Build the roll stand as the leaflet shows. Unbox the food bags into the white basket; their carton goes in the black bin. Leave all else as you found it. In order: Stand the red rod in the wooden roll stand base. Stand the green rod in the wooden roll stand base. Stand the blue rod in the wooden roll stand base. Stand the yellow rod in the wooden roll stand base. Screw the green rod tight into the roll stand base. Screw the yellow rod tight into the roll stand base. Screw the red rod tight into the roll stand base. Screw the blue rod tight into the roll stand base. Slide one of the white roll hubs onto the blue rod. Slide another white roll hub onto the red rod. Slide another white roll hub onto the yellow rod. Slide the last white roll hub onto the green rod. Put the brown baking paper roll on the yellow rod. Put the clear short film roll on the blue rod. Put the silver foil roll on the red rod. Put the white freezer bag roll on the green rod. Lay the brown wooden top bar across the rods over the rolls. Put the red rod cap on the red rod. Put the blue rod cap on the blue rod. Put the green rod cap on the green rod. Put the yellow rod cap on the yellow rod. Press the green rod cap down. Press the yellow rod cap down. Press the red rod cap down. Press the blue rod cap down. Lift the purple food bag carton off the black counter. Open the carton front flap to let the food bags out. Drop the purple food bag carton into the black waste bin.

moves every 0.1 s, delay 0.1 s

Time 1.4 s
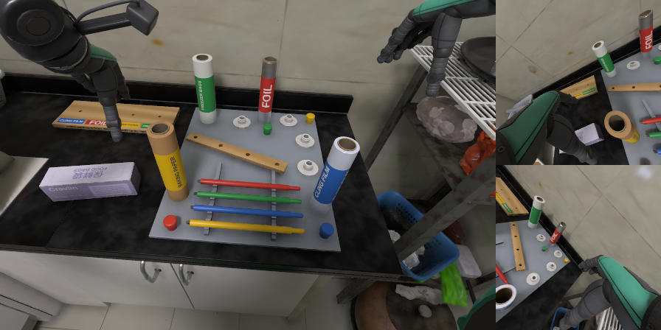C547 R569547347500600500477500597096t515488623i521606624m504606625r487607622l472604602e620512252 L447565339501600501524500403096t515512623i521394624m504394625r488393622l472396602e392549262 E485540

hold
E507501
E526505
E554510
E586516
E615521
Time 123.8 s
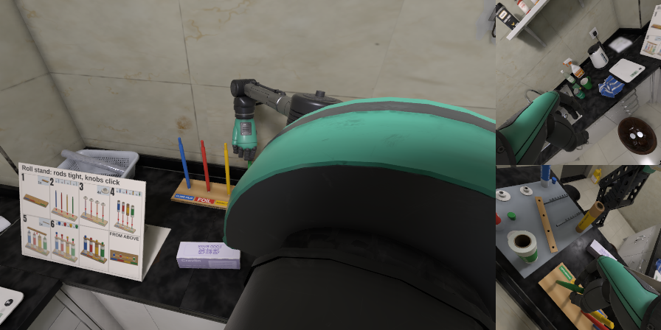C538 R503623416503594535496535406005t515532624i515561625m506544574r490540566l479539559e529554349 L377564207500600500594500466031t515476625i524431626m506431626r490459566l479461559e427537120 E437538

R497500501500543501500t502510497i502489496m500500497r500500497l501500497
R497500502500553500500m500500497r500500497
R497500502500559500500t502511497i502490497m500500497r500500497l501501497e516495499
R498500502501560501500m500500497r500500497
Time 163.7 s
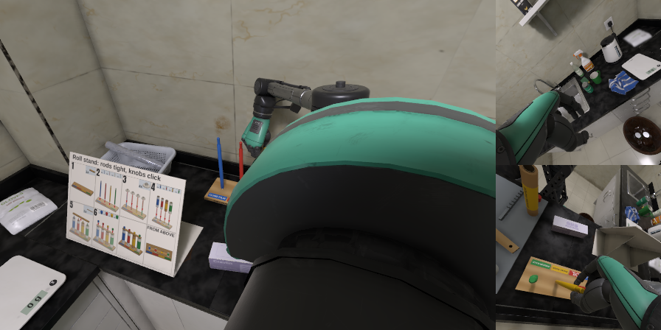C538 R515623416527594522428535440003t514533624i516559626m506544569r490540561l479540555e542549347 L377564207500600500594500466031t515476625i524431626m506431626r490459566l479461559e427537120 E437538

R499500503501560500500m500500497r500501497l500500498
R500500503501560500500
R501500502500560501500i501490496m500500497r500501498l500501499
R501500502500560501500
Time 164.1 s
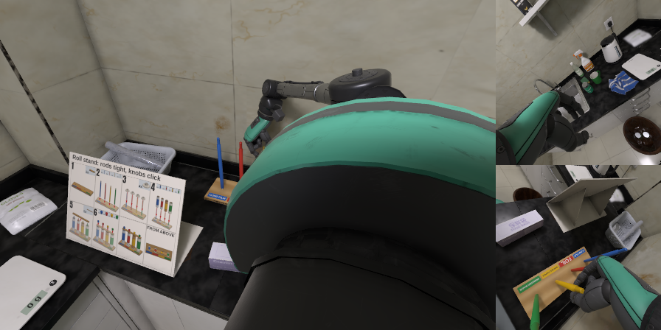C538 R515623417535594495407535514003t514533624i516559626m506544565r490541558l479540552e549540345 L377564207500600500594500466031t515476625i524431626m506431626r490459566l479461559e427537120 E437538

R502500502500559500500
R502500501500558499500t505512497m500501499r500501499l500501499e510484495
R502500500500557499500
R502500500501557500500
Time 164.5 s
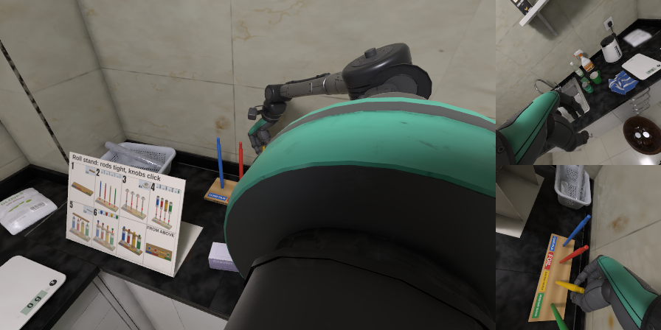C538 R516622418520594471448535578003t514534624i516560625m506545563r490542557l478541551e553534343 L377564207500600500594500466031t515476625i524431626m506431626r490459566l479461559e427537120 E437538

R502500500501557500500
R502500499500558500500
R502500498500559499500
R502500498500559499500
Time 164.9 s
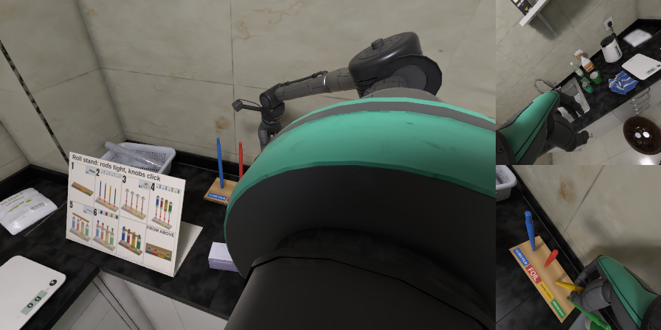C538 R516622418489594468531534589003t514534624i516560625m507545563r490542556l478542551e553532344 L377564207500600500594500466031t515476625i524431626m506431626r490459566l479461559e427537120 E437538

R501500498500559500500
R501500497500560500500
R500500497500560500500
R500500497499560500500
